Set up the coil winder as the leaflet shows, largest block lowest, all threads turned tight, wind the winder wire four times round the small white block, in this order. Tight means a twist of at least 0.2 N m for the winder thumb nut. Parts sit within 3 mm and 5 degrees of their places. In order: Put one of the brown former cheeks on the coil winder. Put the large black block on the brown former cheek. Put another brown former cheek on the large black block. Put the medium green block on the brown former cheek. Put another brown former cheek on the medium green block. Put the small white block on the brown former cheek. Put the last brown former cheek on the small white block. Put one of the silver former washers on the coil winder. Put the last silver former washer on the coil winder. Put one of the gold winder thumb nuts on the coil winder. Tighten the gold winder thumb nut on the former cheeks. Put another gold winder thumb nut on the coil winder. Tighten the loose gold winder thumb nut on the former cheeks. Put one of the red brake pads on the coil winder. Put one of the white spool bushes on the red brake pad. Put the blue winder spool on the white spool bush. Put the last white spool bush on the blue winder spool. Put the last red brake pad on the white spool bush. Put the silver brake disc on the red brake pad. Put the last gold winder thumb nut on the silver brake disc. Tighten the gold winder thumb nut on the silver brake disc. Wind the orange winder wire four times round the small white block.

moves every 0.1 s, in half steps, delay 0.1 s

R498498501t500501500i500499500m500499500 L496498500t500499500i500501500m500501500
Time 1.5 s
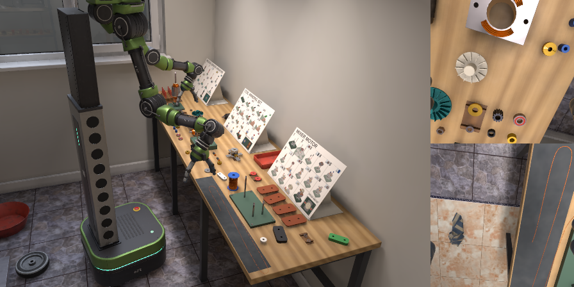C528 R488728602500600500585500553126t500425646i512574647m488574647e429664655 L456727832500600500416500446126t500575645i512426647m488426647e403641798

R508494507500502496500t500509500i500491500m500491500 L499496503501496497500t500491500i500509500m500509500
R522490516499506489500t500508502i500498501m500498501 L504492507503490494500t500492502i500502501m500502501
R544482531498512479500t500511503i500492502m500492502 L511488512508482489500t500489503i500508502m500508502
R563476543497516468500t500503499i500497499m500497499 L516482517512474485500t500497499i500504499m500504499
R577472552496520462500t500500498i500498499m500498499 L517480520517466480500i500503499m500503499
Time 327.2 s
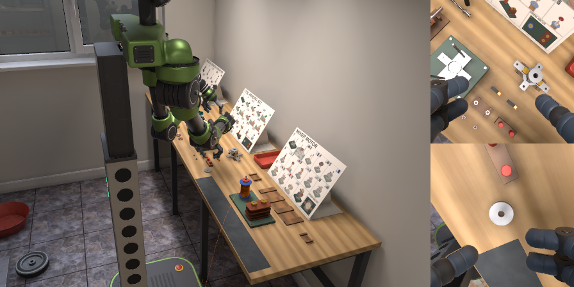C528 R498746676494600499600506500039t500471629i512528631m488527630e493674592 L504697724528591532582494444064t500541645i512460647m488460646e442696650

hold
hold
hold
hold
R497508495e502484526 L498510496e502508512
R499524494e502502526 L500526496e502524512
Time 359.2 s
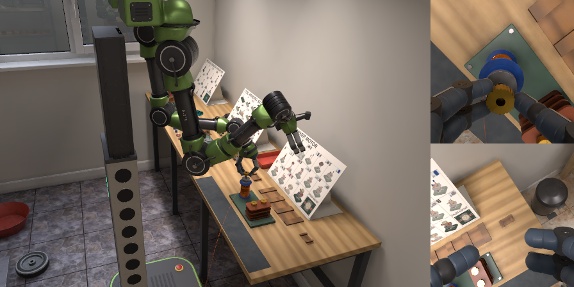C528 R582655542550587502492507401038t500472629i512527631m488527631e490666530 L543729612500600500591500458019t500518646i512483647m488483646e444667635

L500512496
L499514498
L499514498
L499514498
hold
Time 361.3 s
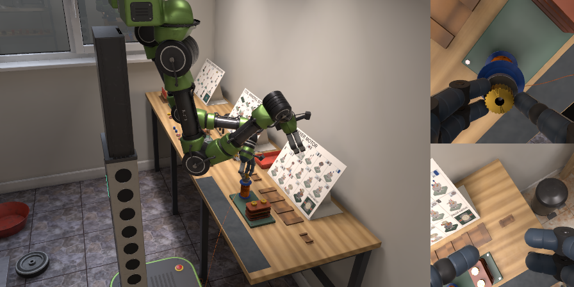C528 R582655542550587502492507401038t500472629i512527631m488527631e490666530 L543731612501600500438501422023t500521645i512480646m488480647e469661633

L499502498501424502500i500498500m500498500
L500502500501384502500i500499501m500499500
L500500500500368500500m500501500
L502500499500362500500t500499500m500501500
L501500497500362500500
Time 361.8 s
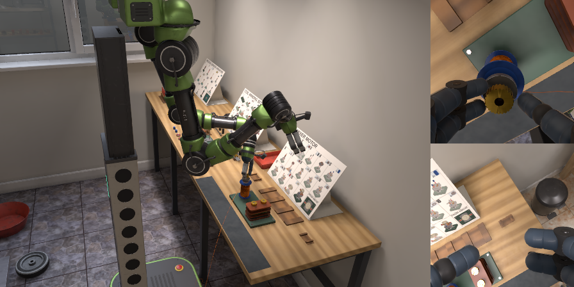C528 R582655542550587502492507401038t500472629i512527631m488527631e490666530 L543731612500600500478500403029t500524645i512478646m488477647e463663634

L501500497499362498500
L501502497501362497500
L501502497501364497500
L501500497501370497500t500499500i500502500m500502500
L503500496500402496500i500501500m500501500
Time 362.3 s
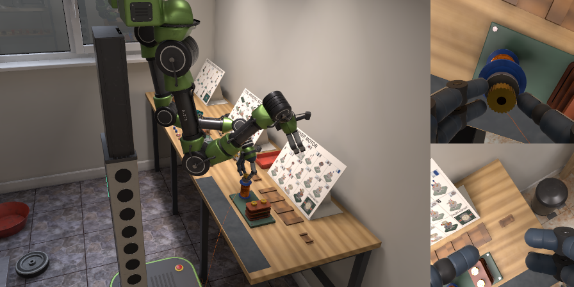C528 R582655542550587502492507401038t500472629i512527631m488527631e490666530 L543732612498600500567502426028t500523645i512478647m488478647e448667635

Lt500492497i500506498m500506498
L502502495501506497500t500484494i500512496m500512496
L500502496502562499500t500478491i500517494m500517494
L498502496500602500500t500482493i500514495m500513496
L498500496500624500500i500514495
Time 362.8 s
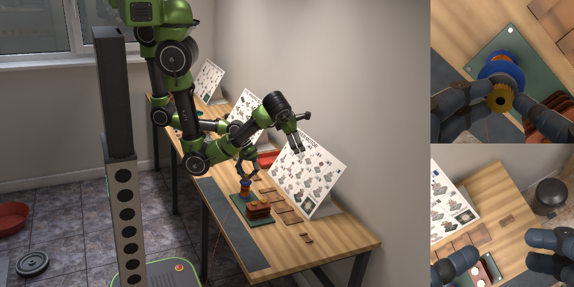C528 R582655542550587502492507401038t500472629i512527631m488527631e490666530 L543732612499600500586501450018t500518644i512482645m488484645e445667635

L498500496499634498500t500484494i500513496m500510497
L498500496497640499500t500485494i500512496m500509497
L498500496497640499500t500486495
L498500496498640501500t500487495i500511496m500508497
L498500496498640501500
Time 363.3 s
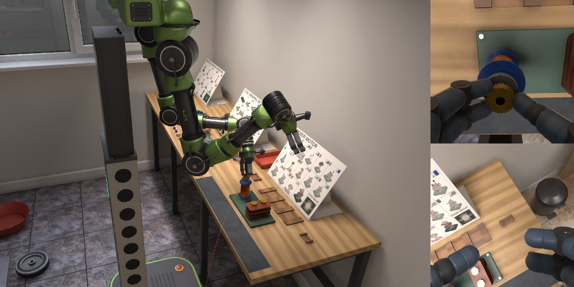C528 R582655542550587502492507401038t500472629i512527631m488527631e490666530 L543732612500600501514501401017t500518644i512483646m488484645e456665635

L498500496499640503500t500488496i500510497
L498500496499616503500t500494498i500505498m500504499
L500500496499572503500t500501500i500501500m500501500
L500500496499510503500t500501500i500499500m500499500
L500502496501446502500t500501500i500499500
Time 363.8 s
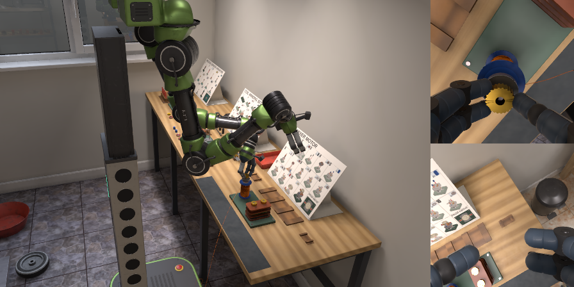C528 R582655542550587502492507401038t500472629i512527631m488527631e490666530 L543732612501600500435501424019t500518644i512482646m488483646e470661632

L500502496500398500500
L500502496500374500500
L500500496498364501500
L501500497497362499500
L501500497499360498500
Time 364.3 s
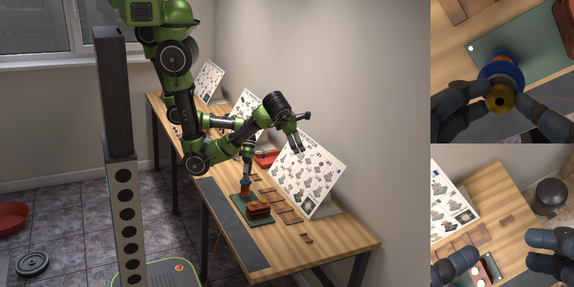C528 R582655542550587502492507401038t500472629i512527631m488527631e490666530 L543732612499600501489501401022t500520644i512480646m488481646e461664634

L499502498499362498500
L501502497501364497500
L501500497501368497500
L504500498501386497500t500501501m500499501
L501500497500426496500t500492498i500507498m500506499
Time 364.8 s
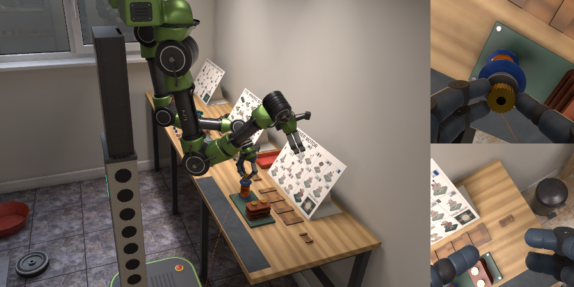C528 R582655542550587502492507401038t500472629i512527631m488527631e490666530 L543732612498600500575502434022t500520644i512480646m488482646e447667635

L501500497499480498500t500484494i500513496m500512496
L498502496499540498500t500480491i500516494m500516494
L498502496500586500500t500484493i500513496m500513495
L497502495500616500500t500484494
L497500495500632500500t500485494i500511496m500511496
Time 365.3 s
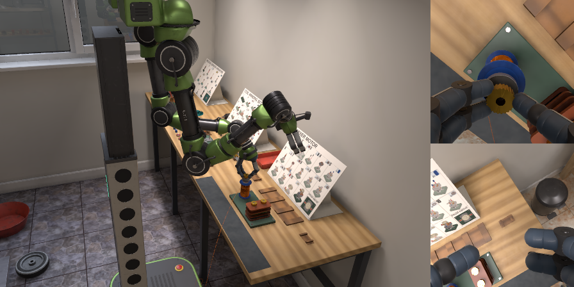C528 R582655542550587502492507401038t500472629i512527631m488527631e490666530 L543732612499600500582501443017t500518644i512483645m488484645e446667635

L497500495499638498500t500486495i500510497
L497502495497640499500t500487496m500510497
L498502496497640499500i500509497
L498502496498640501500t500488496m500509497
L498502496499640503500t500489496
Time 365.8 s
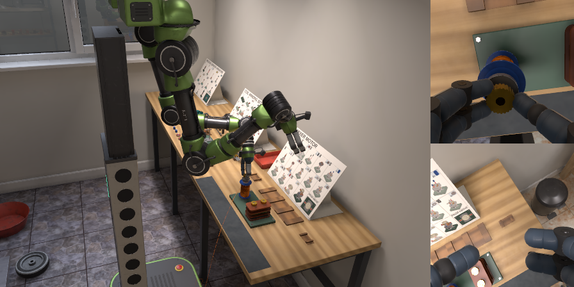C528 R582655542550587502492507401038t500472629i512527631m488527631e490666530 L543732612501600501502501400018t500518644i512483646m488483646e458665634

L498502496499630503500t500490496i500508497m500509497
L498500496499592503500m500508498
Lt500491497i500508498
hold
hold
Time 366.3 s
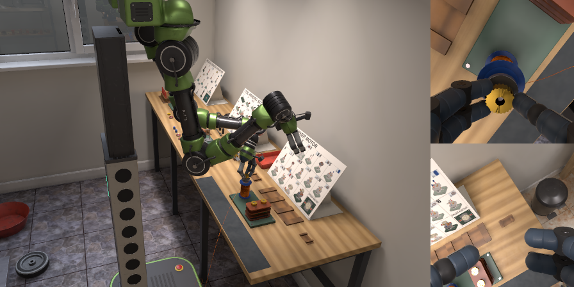C528 R582656542550587502492507401038t500472629i512527631m488527631e490666530 L543732612500600500432500427018t500518644i512483646m488483646e471661632

hold
Lt500492497i500507497m500508497
L500502496500498500500t500496499i500504499m500504499
L500502496500490500500t500501500i500500501m500500501
L500502496500454500500t500502500i500499500m500498500
L500502496500412500500t500502500i500498500
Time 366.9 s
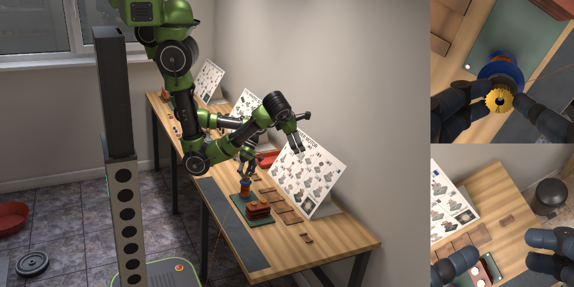C528 R582655542550587502492507401038t500472629i512527631m488527631e490666530 L543732612500600500431500427020t500518644i512482646m488482647e471660632

L501504497500380500500
L501502497500366500500
L501500497500362500500t500499500
L501500497499360498500
L501500497499360498500m500499500
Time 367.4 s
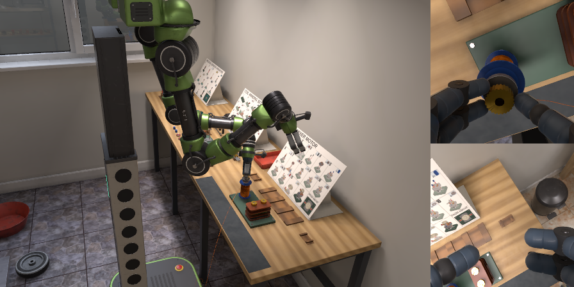C528 R582655542550587502492507401038t500472629i512527631m488527631e490666530 L543732612499600501498501400023t500520644i512480647m488480646e459664634

L502500499499360498500
L502500499501364497500
L502500499500372496500t500502501i500502500m500502500
L503500496500406496500t500498499i500503499m500503499
L503500496500450496500t500490497i500508498m500508498
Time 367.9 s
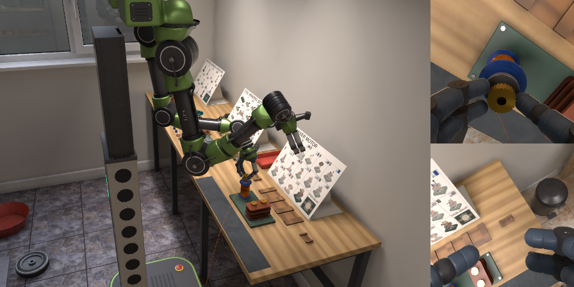C528 R582655542550587502492507401038t500472629i512527631m488527631e490666530 L543732612498600500581502441024t500521645i512480646m488479646e446667635

L500500496501512497500t500483493i500513495m500512495
L498502496502566499500t500486495i500511496m500510497
L497502495500604500500m500510497
L497500495500626500500t500486495i500511496
L497500495497636499500
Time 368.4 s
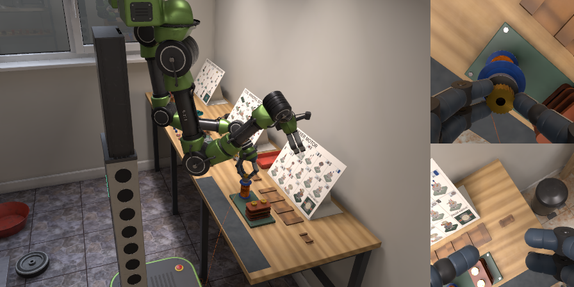C528 R582655542550587502492507401038t500472629i512527631m488527631e490666530 L543732612499600501577501436018t500518644i512483646m488484645e446667635

L498500496497640499500i500510497
L498500496497642499500
L498500496498640501500t500488496m500508498
L498500496498640501500i500510497
L498502496499638503500t500490496i500509497m500507497
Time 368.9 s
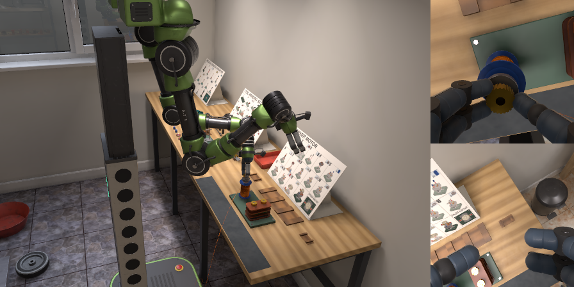C528 R582655542550587502492507401038t500472629i512527631m488527631e490666530 L543732612501600501493501400018t500518644i512483646m488484646e459664634

L498500496499612503500t500495499i500504499m500504499
Lt500500499i500499500m500500499
L500500496499502503500t500502500i500498500m500499500
L500502496501440502500m500499500
L500502496500394500500
